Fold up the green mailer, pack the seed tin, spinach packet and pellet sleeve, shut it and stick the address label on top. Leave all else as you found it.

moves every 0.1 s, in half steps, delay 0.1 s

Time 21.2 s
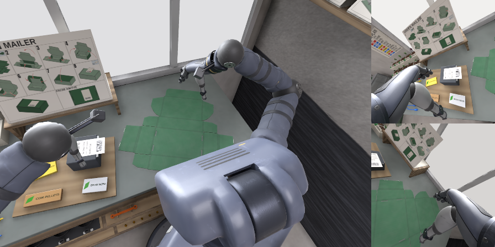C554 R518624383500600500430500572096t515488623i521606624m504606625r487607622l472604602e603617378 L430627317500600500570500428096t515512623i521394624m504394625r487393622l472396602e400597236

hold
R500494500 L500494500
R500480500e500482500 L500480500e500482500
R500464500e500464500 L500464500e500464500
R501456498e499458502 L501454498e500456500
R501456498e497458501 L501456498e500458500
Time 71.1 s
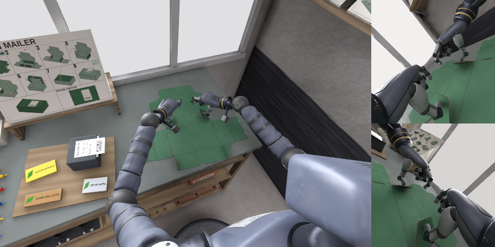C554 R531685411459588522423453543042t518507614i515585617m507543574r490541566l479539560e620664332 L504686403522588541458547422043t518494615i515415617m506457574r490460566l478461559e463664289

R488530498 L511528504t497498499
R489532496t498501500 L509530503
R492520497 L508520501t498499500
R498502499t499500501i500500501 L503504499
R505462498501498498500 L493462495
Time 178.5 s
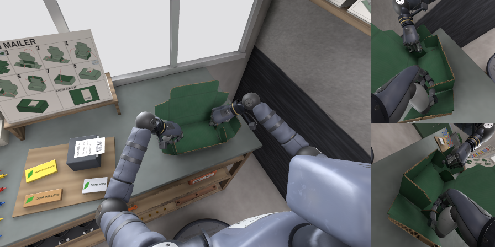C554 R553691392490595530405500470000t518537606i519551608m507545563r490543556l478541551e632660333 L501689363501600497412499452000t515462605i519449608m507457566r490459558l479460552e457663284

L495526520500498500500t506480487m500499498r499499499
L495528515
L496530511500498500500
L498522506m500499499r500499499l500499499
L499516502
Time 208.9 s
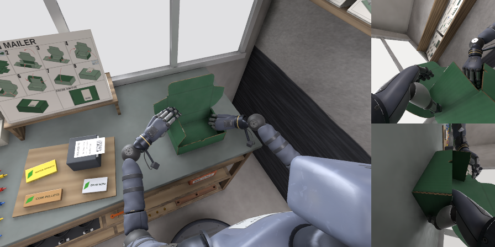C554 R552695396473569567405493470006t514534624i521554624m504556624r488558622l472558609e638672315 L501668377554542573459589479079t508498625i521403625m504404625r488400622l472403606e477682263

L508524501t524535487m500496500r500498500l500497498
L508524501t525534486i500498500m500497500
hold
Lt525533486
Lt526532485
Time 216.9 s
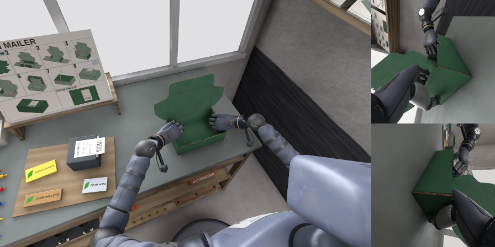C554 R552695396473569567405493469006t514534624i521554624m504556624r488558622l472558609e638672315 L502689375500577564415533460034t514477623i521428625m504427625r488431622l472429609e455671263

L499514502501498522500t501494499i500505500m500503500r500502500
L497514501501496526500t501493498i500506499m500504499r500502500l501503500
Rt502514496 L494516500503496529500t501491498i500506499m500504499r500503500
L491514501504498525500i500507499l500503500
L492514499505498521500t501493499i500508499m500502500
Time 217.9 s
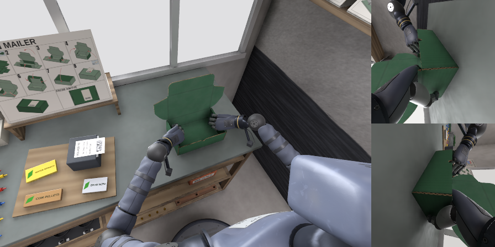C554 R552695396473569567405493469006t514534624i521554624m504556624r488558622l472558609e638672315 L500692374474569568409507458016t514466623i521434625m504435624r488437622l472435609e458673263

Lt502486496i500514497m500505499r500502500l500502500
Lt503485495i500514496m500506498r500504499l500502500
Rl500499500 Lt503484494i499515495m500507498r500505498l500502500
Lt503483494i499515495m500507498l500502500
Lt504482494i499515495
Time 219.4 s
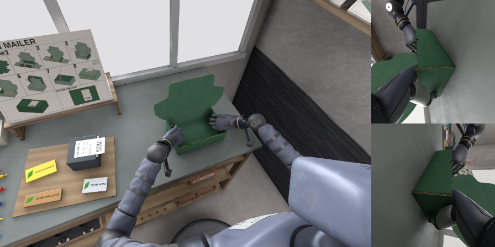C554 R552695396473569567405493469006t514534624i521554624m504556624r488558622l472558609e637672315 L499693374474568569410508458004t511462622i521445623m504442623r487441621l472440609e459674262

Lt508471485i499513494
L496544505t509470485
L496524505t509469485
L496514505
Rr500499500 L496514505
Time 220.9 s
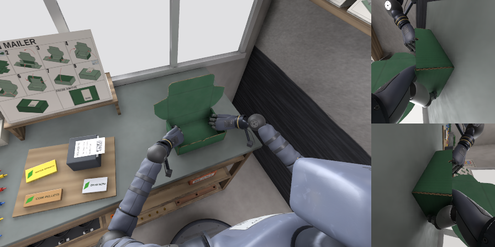C554 R553695396473569567405493469006t514534624i521554624m504556624r488558622l472558609e637672315 L500695374474570566410507457005t510464622i521445623m504442623r488441621l472440610e460674262

Lt506489497i500502500r500501500
L492556504t507489497
Lm500500501
L490542503t507490497i500501499
L490522503r500501500
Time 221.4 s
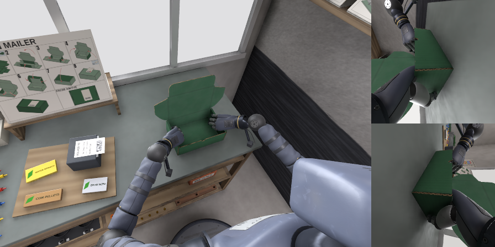C554 R553695396473569567405493469006t514534624i521554624m504556624r488557621l472558609e637672315 L500695373475572565410507457006t510464622i521445624m504442624r488441621l472441609e459674263

L492512504t507488497i500503499m500502500
Rr500499500 L494512504
L494512504t505489497r500502499
Lt504489497
Rr500498499
Rt501507498i500498499r500499500l500499500
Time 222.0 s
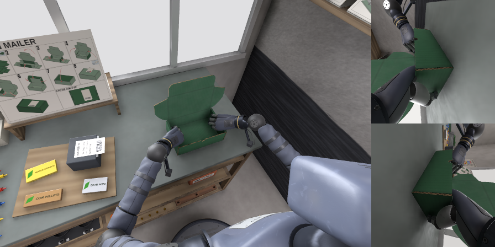C554 R552695396473569567405493469006t514534624i521554624m504556624r488558622l472558609e638672315 L499695374474571566410506457006t512464623i521444624m504442625r487441621l473441609e459674263

Rt499500500i500499500m500499500r500501500l499500500
Rt500498500i500502500m500502500r500502500l500502500 Ll499502500
Rt500498500i500503500m500503500r500503500l500503500 Lt503489497
Rt501497500i500505500m500505500r500504500l500505500 Lm500502499
Rm500504500r500504500 Ll500503499
Rt500498500
Rt500499500i500503501m500502501r500503500l500504500
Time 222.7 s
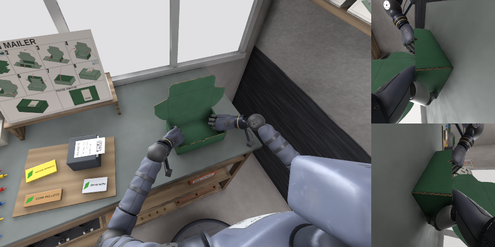C554 R552695396472569567405492469015t515530624i521559624m504561624r488562622l472563609e638672315 L499695374474571566410506457006t512464623i521444624m504442625r487441621l472441610e459674262

R502510501506496502500t500497500i500507501m500505501r500505500l500506500 Lt503489496
R506502500506492502500r500504500
R509482499t500495500i500508500m500507500r500506500l500506500 Lt502489496l500502500
R511452493504496501500
R508422490491504507500 Lr500501500
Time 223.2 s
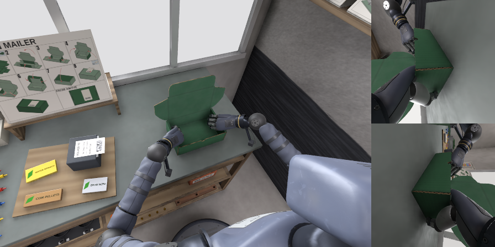C554 R553693396470569566406492466025t514526624i521566625m504567625r488568622l472570609e639671315 L499695374474571566410506458006t511464623i521444624m504442625r487441621l472441610e459674262

R508402490468518518500
R512394491452528528500
R513394492447530530500e495488521
R510394497450532529500t501500500 Lr501502499
R500398500453536526500
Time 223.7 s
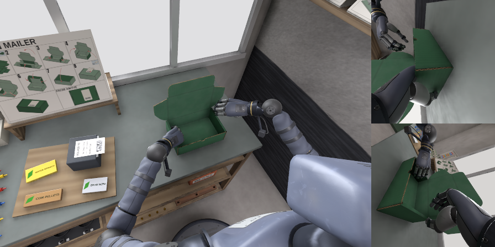C554 R557664392466582545407465494031t514524624i521569625m504570625r488571622l472572609e641666321 L499695374474571566409506458006t511464623i521444624m504442625r487441622l472442610e458674262

R487406506454542522500
R474414514460550518500 Lt501489496r500501500
R464420519464556513500e436480549
R461422520466558511500e422472553
R459422521467558510500
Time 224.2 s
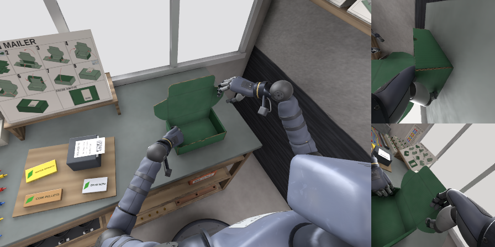C554 R552642393466590528421457544031t515524624i521569625m504570625r488571622l472573609e631662331 L499695374474571566410506458006t511464623i521444624m504442625r488441622l472442610e458674262

R458424523467558510500 Li499504499
R449434535469552508500
R433452553475542506500e419428550
R438472548483528505500e451438536 Ll501502499
R470490525495514502500e486470516
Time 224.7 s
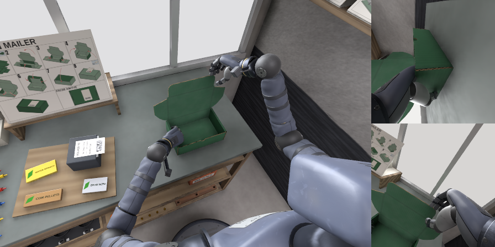C554 R537622402470594516460473587031t515524624i521569625m504570625r488571622l472573609e606643348 L499695374474571566410506458005t511464623i521444624m504442625r488441622l472442610e459674262

hold
hold
Ll500501500
R498516506r500499500l500499500 Lt503479492i500508496m500504498r500503499
R499538508496500499500 Lt505467484i499515493m500508496r500504499l500502499
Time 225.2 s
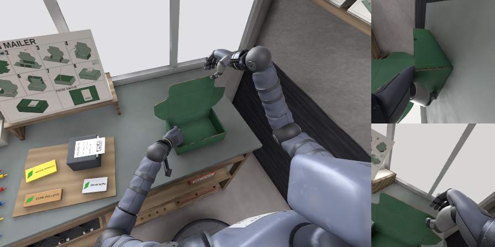C554 R535621404470594516464473589031t515524624i521569625m504570625r488571622l472572609e606642348 L499695374474571566410506458006t511464623i521444624m504443625r488441622l473442609e458674262

R499554510t500503500i500499500m500499500 Lt506465482i499517492r500505498l500503499
R498556512497500497500t500508499i500497500m500498500 Lm501509496
R499544508t500505500i500496500m500495500r500495500l500495500 Lt506465482i500517492m501509496
R499522504t500504500i500496500m500495500
Rt500502500i500496500m500495500r500495500l500494500
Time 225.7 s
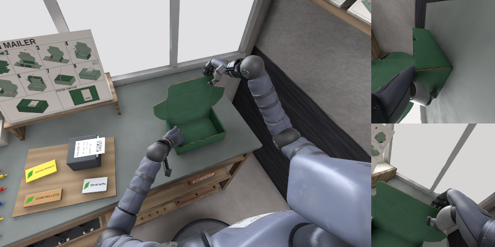C554 R535632406472595514463476590023t515529624i521567625m504568625r488569622l472571610e607647345 L499695374474571565410506458003t511463623i520445624m505443624r487442621l472442609e458674262

Rt500503500i500496500m500495500r500495500l500494500
Rt500503500i500496500m500495500r500495500l500494500
Rt500503500i500496500m500495500r500495500l500494500
Rt500503500i500496500m500495500r500495500l500494500
Rt499504500i500496500m500495500r500495500l500494500
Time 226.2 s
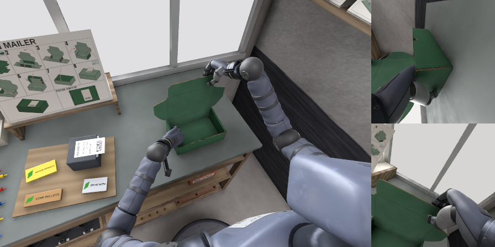C554 R535633406472595514463476590011t516533624i521560625m504559625r488560622l472560610e608648345 L499695374474571566410506458003t511462623i522445624m505443624r487442621l472442609e458674262

Ri500496500m500495500r500494500l500494500
Rt500504500i500495500m500495500r500494500
Rt500504500i500495500m500495500r500495500
Rt500504500i500495500
R501504498513500505500t501507498i500497499m501498499r500498499l500497500
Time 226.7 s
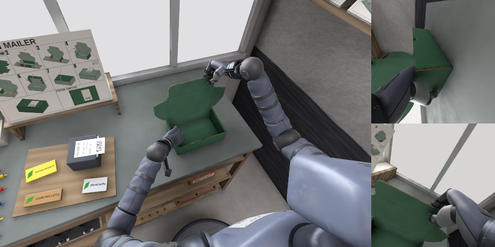C554 R535633406472595514463476590001t515537625i521554626m504553626r487552622l472553610e608648345 L499695374474571566410506458003t511463623i522445624m505443624r487442621l472442609e458674262

R504506489537500515500t503522490i499490495m501494496r500496498
R509510480552500521500t505535481i498483491m501491494r501494497
R511512476557500524500t505537479i498480490m501489494
R509516475559500525500m501488494l500499500
R509520474561500526500r501494497
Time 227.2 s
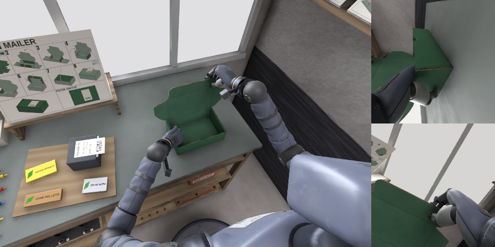C554 R537634403459580545469442575000t516540624i525553625m504552625r487552622l472551610e617662333 L499695374474571566410506458003t511463623i522445624m505443624r487442621l472442609e458674262

R509524475559500525500t504535480i497479489
R506528477557500524500
R505532480555500524500
R503536484550500520500
R500540487541500517500
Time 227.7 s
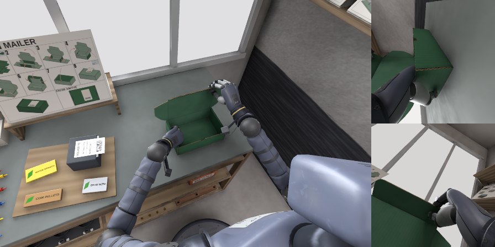C554 R540638397445530578488405528000t515541623i521554625m506552626r487552622l472550610e615684298 L499695374474571566410506457003t511463623i522445624m505443624r487442621l472442609e459674262

R498544493531500513500
R495546496522500510500t502518492i499489495m499493496r501496498
R491548501514500507500t500499500i500499500m500499500r500499500e461502473
R490538503509500505500t500498500i500502500m500501500r500501500l500502500e483500488
R495518502t501497500i501503500m501502500r500502500l500503500
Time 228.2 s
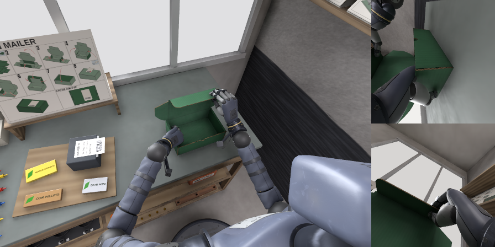C554 R541645394444504582498400503000t515540623i520555625m506555627r487554623l472550610e603686287 L499695374473571565410506457003t511463623i522446624m505444624r487442621l472442609e459674262

R497502497t501499500i500501500m500499499r500500499l500502500
R500490489t501498500i500501500m500500499r501500499l500502500
R509482480t500491501i500508500m500509499r501507499l500513500
R525478471t500486501i500516499m500516498r500513499l500518500 Lt505464480i498517492m500508496l502503499
R536480477487502493500t500492501i500511499m498510498r501511499l500513500 L497512501t504471485i498513494m500506497r501504499
